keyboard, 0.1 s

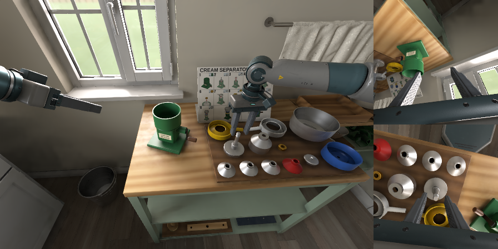R 220 446 457, -1 100 -1, -99 -1 -12, 48. L -313 273 395, 29 71 64, -91 0 41, 80. Base. Camera 579, 0 67 75, 100 0 0

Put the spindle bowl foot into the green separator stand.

R> a1 f7
